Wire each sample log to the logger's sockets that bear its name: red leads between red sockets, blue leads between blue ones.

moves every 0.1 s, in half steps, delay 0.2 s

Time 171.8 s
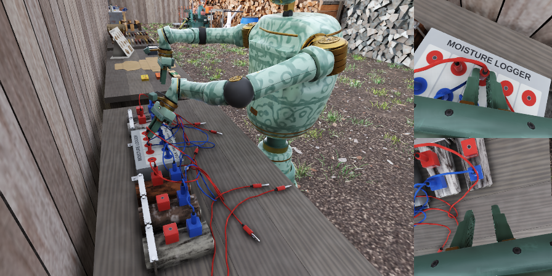C531 R444597543484599495466499594028e492549606 L443620451445576466448501586012e524564418

L484490513e489488520
L471486525
L471486525
L485492515
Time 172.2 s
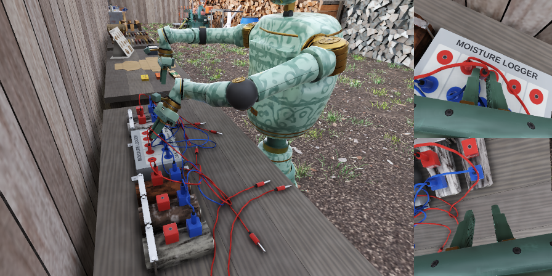C531 R444597543484599495466499594028e492550606 L443618451445576466448501585012e523562420

L496496506501500502500
hold
L500498500
hold
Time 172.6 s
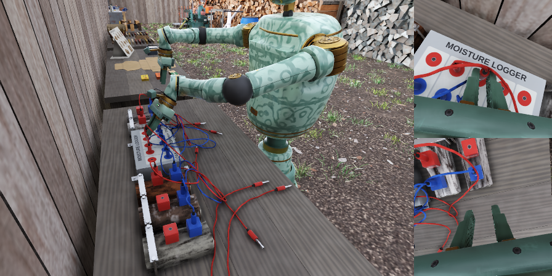C531 R444597542484599495466499594028e492550606 L440617453445576466448500585012e522562423

hold
L500506500
L500514500
L500518500
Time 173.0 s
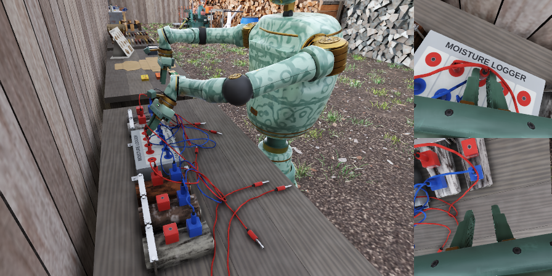C531 R444597543484599495466499594028e492550606 L440617453445576466448500585012e522562423

L502518499
L502520499
L502520499
L500512500
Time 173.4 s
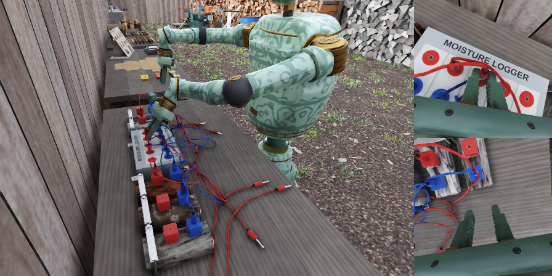C531 R444597543484599495466499594028e492550606 L440621453445576466448500585012e523565424

hold
hold
hold
hold
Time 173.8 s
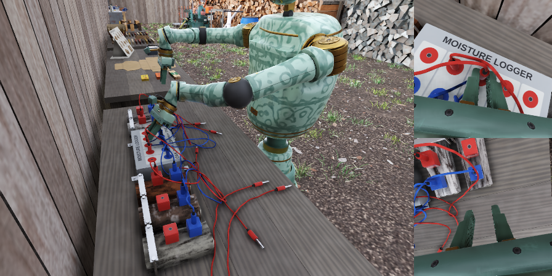C531 R444597543484599495466499594028e492550606 L440623453445576466448500585012e523565424

hold
hold
hold
hold
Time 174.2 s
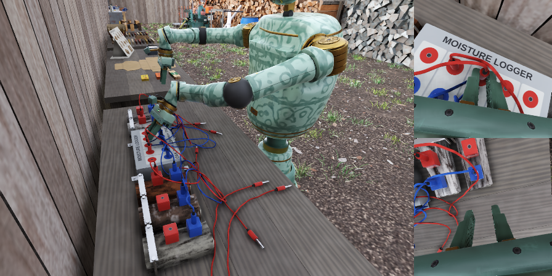C531 R444597543484599495466499594028e492550606 L440623453445576466448501585012e523565424

hold
hold
L502512499
L502522499
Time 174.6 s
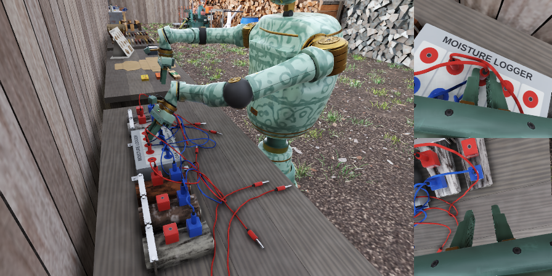C531 R444597543484599495466499594028e492550606 L440623453445576466448501585012e523565424

L500530500
L500534500
L502540499
L502538499
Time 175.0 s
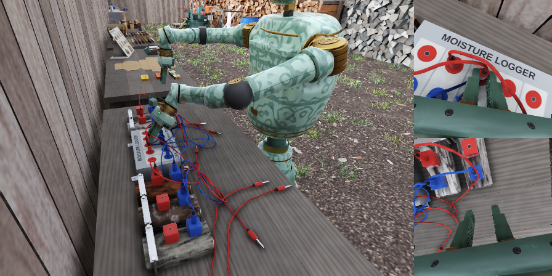C531 R444596543484599495466499594028e492549606 L440626453444575466448500585012e523567425

hold
L500534500
hold
hold
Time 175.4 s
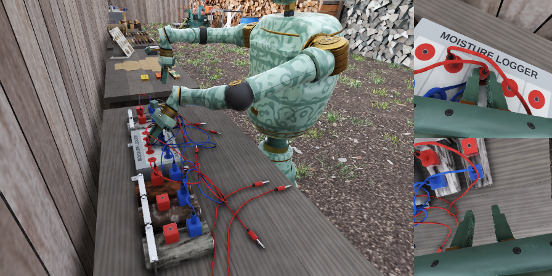C531 R445596543484599495466499594028e492550606 L440627453443574465448501586012e523568426

hold
L502518499
L502506499504500494510e498492496
L500502500502500495507
hold
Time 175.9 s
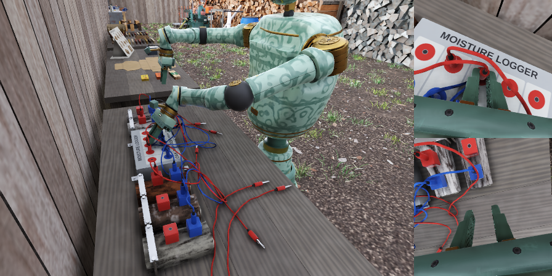C531 R444597543484599495466499594028e492550606 L440627453444575466448501586012e523567425

hold
hold
hold
hold
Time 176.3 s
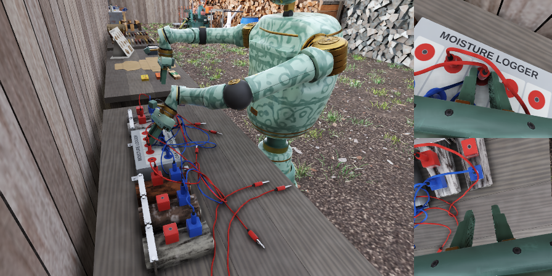C531 R444597543484599495466499594028e492549606 L440627453445576466448501586020e523567425

L502494499
L502488499
hold
hold
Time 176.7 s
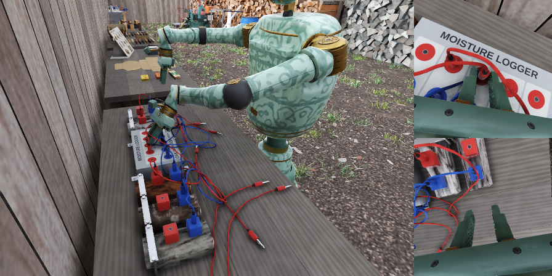C531 R444597543484599495466499594028e492549606 L440626453445576466448501586019e523566425

hold
L500498500500500500481
hold
hold
hold
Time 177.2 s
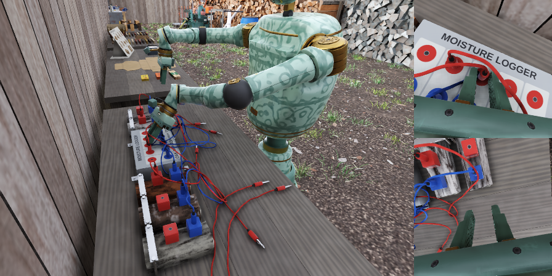C531 R444597543484599495466499594028e492549606 L440626453445576466448501586013e523566425

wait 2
L503502501
L503510501
L503518501
L502526499502500499500
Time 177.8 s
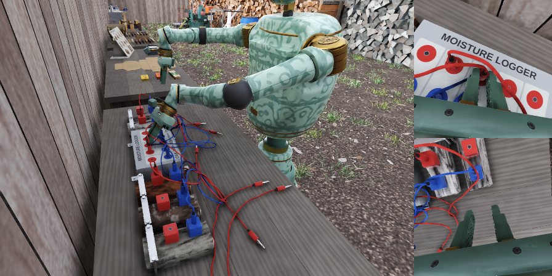C531 R444597543484599495466499594028e492549606 L440626453444576465448501586012e523566425

L502530499
L502530499
hold
hold
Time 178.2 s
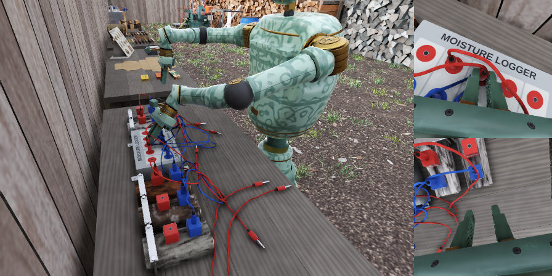C531 R444596543484599495466499594028e492549606 L440626453443574465448500586012e523567425

hold
hold
hold
hold
R505504496504504488500 L503514501
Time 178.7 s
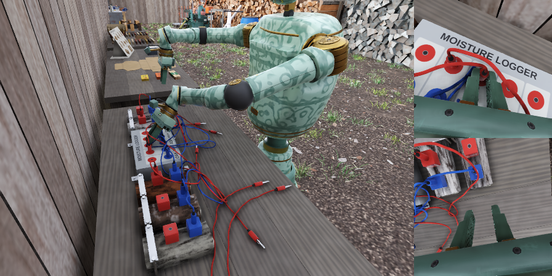C531 R444596543484599495466499594028e492549606 L440627453443574465448500586012e523567425

R515512489507506475500 L503506501502500495516
R539528473512508461500 L503504501
R563544463514510451500
R581556456514510449500
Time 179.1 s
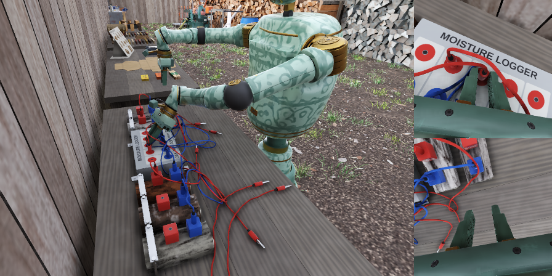C531 R448600540500600500470500595028e488549601 L440627453444576466448501586028e523567425

R584564452512510452500
R584572452511510454500
R581576456510510457500 L503496501
R575582461508510456500 L511486506
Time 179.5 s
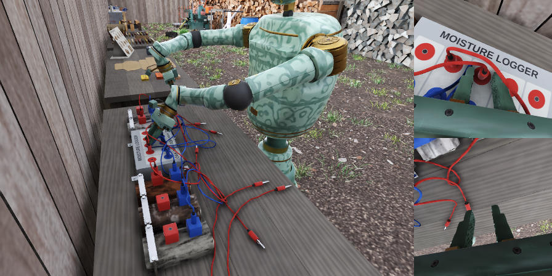C531 R465613531536593509477500597028e482553588 L440627453445576466448501586028e523567425

R564584465508510456500 L522470512
R545574477506508463500 L535450522502498499500e498476479
R527556487505506474500 L546436527503498497500e497468477
R511530495501502487500 L549436525508492488500e496466484
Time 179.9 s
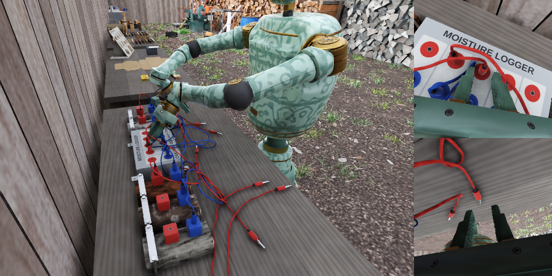C531 R478630524563577511484499599028e481564576 L445621456445576466448500585028e523565422

L549444519515484479500
L547460509523478471500
L544472501529474464500
L545482494534472462500
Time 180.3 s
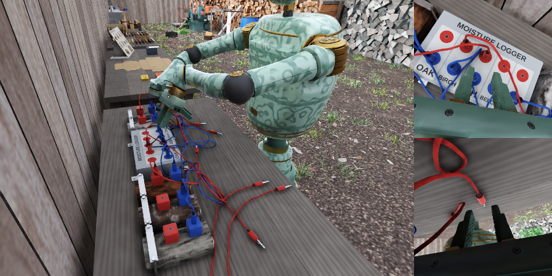C531 R480634523568573511484500599028e481567573 L455610460458586470440499580028e522558419

L549484493538472465500
L554488489539472469500
L556492488542472470500
L555494486543472474500
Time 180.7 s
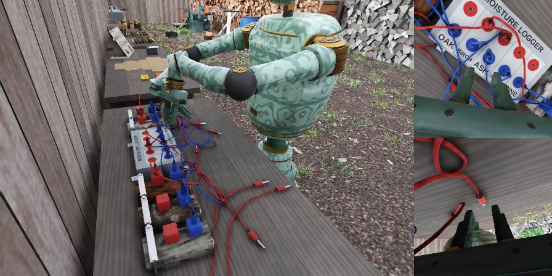C531 R480634523568573511484500599028e481567573 L465606458485598489425496566028e524555413

L555496486544470475500
L554498484545470477500
L550500486546472481500
L547500487548472485500
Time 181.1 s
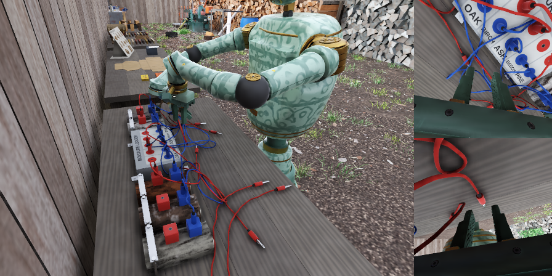C531 R480634523568573511484500599028e481567573 L476605455502598519413492548028e532558401

L541500490549470486500
L533500491550470490500
L525502492547472494500
L519502494537476496500
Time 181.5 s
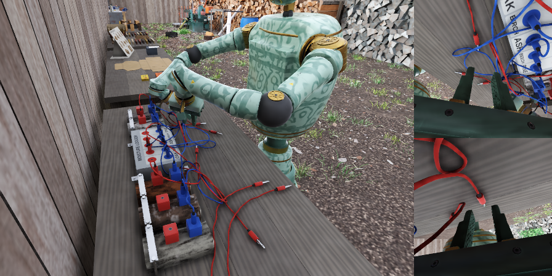C531 R480634523568573511484500599028e481567573 L484605453503585552404488525028e545566389

L512500497525484498500
L504500500514492498500
hold
L500500500
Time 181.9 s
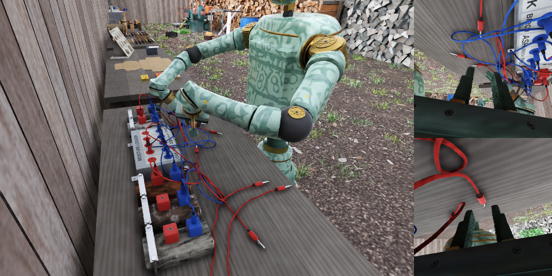C531 R480634523568573511484500599028e481567573 L487605452497573568401486510028e554572385

hold
R504502500
R520514502
R538528502501496502497
R540536503
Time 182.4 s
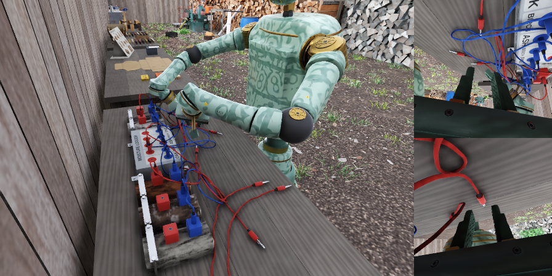C531 R480634523568573511484500599028e481568574 L486605452497573569401487510028e554572385

R534536503500496500500
R520534502
R510526502
R504514500
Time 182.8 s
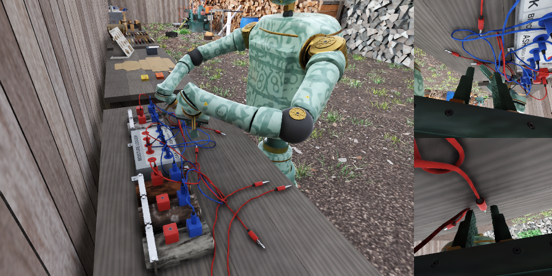C531 R488642524567573513482500598025e483573575 L487605452497573569401487510028e554572385

hold
R503504501501500502493
hold
R502504504500500500482
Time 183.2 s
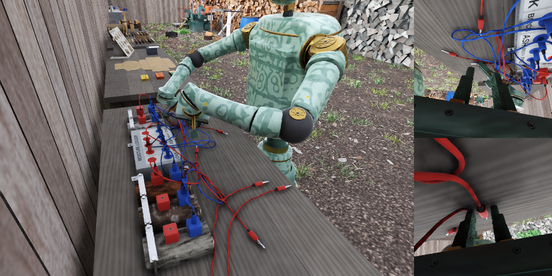C531 R488644523567573512482500598023e484574575 L487605452497573568401486510028e554572385

hold
hold
R502504504503500501500
hold
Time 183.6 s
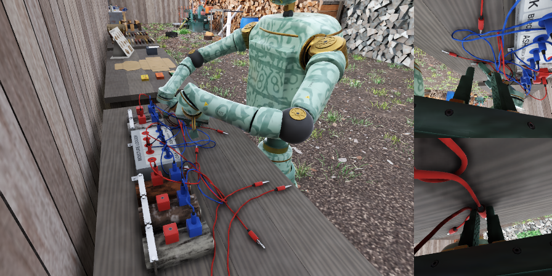C531 R488644523567573511482501598012e484574575 L487605452497573569401486510028e554572385

hold
R500486504
R498464505502500504500
R492430501499500507500
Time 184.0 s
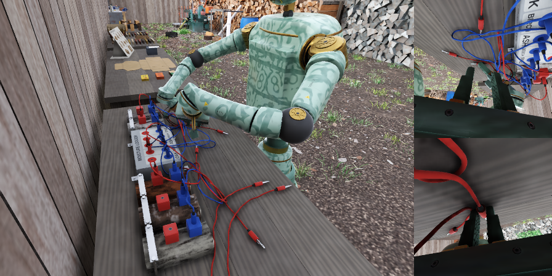C531 R488643523567573512482500598012e483573575 L486605452497573569401487510028e554572385

R485404500496500512500
R475392502497500523500
R465392504494502533500
R452396505493502540500e502438540
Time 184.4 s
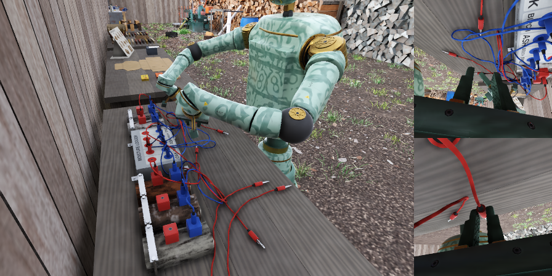C531 R485625524559580511482500598012e481561582 L486605452497573569401487510028e554572385

R440402505492502542500
R425410507493502546500
R412418508492502549500
R402430510493502552500
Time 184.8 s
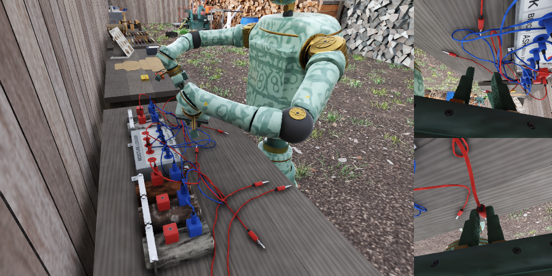C531 R472605525531595505484500599012e482549590 L486605452497573569401487510028e554572385

R392440512492502555500
R386458512491502558500
R381472515492502560500
R383490516493502561500
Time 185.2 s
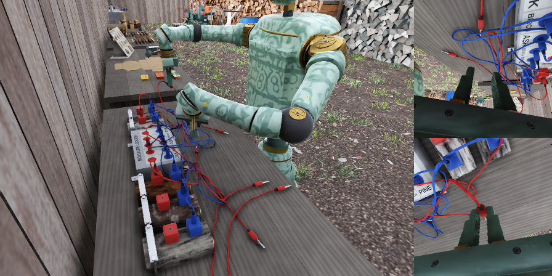C531 R450592527493600498485500599012e484544594 L487605452497573569401487510028e554572385

R389508515491504562500
R403528512492502564500
R414544512492502564500
R434564508492500555500
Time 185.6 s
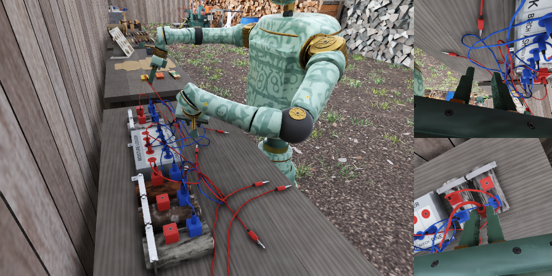C531 R427593530451587493487501599012e486551598 L486605452497573568401487510028e554572385

R455576506495500541500
R474572504497500525500
R487554501
R498530501
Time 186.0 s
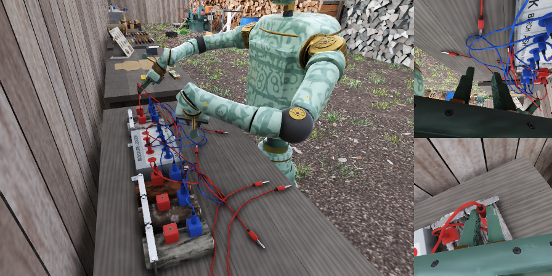C531 R416606531427568490488501599012e490562600 L486605452497573568401487510028e554572385

hold
hold
R502502499
hold
R499508498
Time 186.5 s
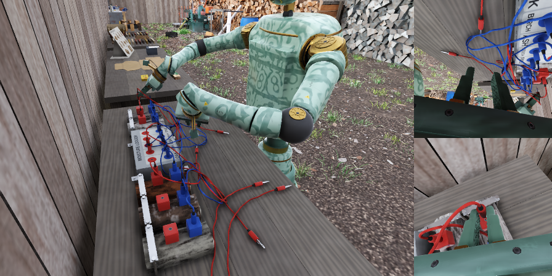C531 R415610531427567490488501599012e490564599 L486605452497573568401487510028e554572385

R498516496
R500520496
R501520497
R500520500
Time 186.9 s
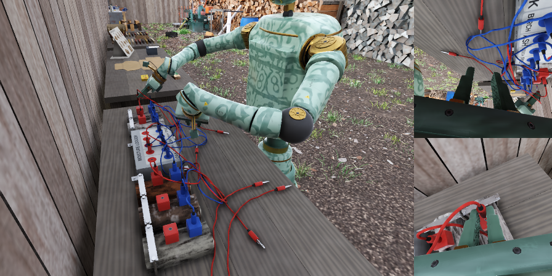C531 R415613530427568490488501599012e490565598 L486605452497573568401487510028e554572385

R501520502
hold
hold
R502502499500500500500
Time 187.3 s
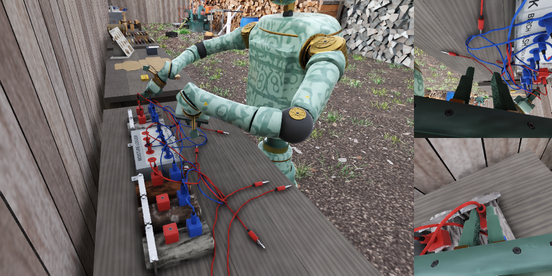C531 R415617530427567490488501599012e490567598 L486605452497573568401487510028e554572385

hold
hold
R502510499
R502520499
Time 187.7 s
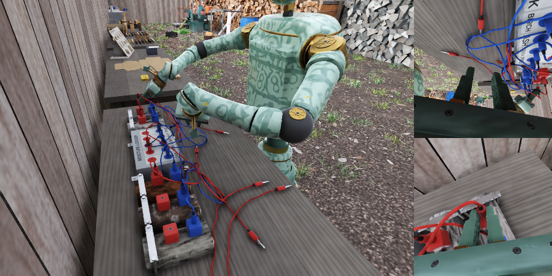C531 R415617530426567490488501599012e490567598 L487605452497573568401486510028e554572385

R502530499
R502534499
R503538501
R503540501
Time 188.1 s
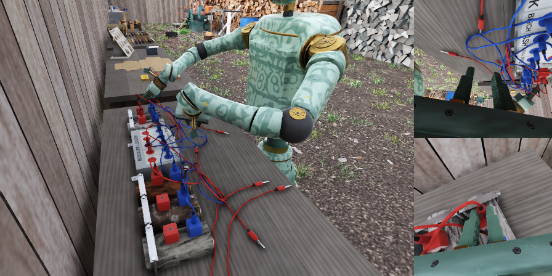C531 R415619530426566490488501599012e490568597 L487605452497573568401486510028e554572385

R503534501
hold
hold
R503516501 L497502508490498498500
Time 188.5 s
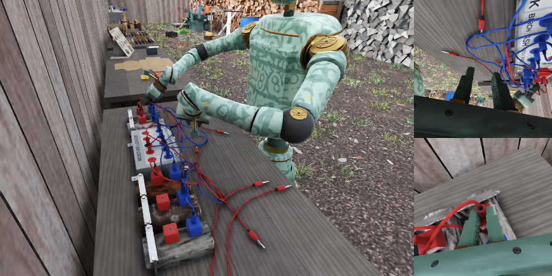C531 R415621530425566491489501599012e490569596 L487605452497573569401486510028e554572385

R503502501498496496516 L501512517482496494500
R503500501 L503538529475494491500
R503500501 L506570534470492491500
L506590534472492490500e473526535
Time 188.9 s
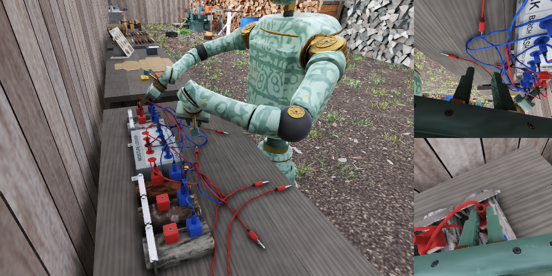C531 R415621529426567490488501599028e490569597 L487608454498578562401490509028e551571387

L503596529475492491500e478534537
L503582518480494493500
R500504506 L502556510486496497500
R512492508 L502530506493496499500
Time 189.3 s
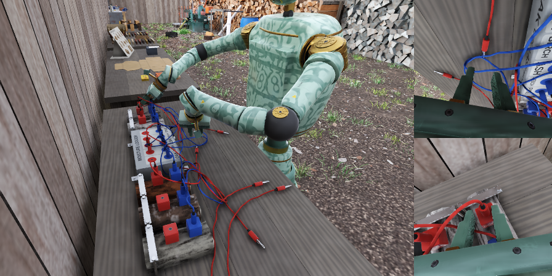C531 R415621529427567490488501599028e490569597 L488626460501589546400499505028e546576394

R527478508 L501510502497498499500
R547458509
R564442508500500500500e513468536
R571438503501504491500e506466526
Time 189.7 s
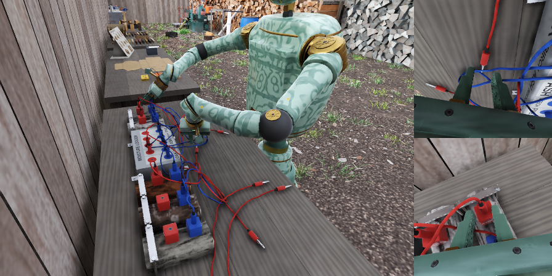C531 R419618531427567490488501599028e492567601 L488632461501591542400500503028e545577395

R569444500502510480500e497470508
R569460493501516465500e484474487
R568474487501520454500e473474470
R578484479500522448500e469476461 L501500502
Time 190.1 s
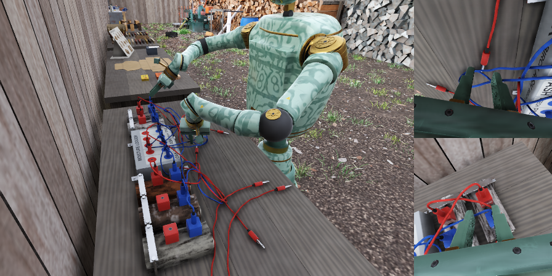C531 R433606532433574494492501600028e492561604 L488632461501591542400500503028e546577395

R588488472499522446500e469472461
R598492470497522445500
R604496468495522446500
R609498466491524447500
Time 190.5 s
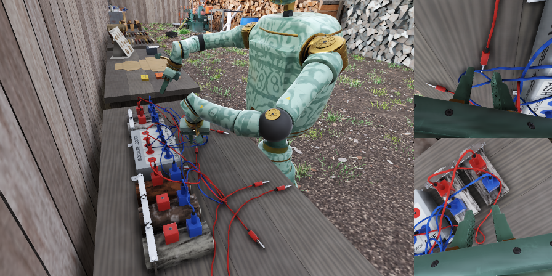C531 R450603527464593501508502600028e486555596 L488632461501591542400500503028e545578395

R615502464489524446500
R615504464487522447500
R612504462485522448500
R608506464483522449500
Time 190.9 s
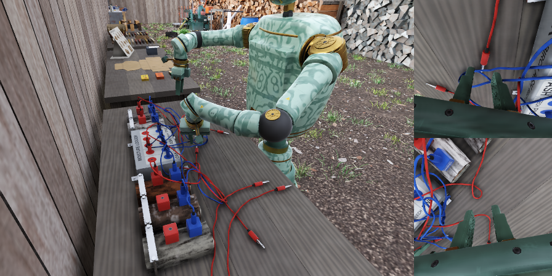C531 R473603521501600499525501597028e484552593 L488632461501591542400500503028e545577395

R603506466481522447500
R594508470479522448500
R583506475476522452500
R569506478474524452500
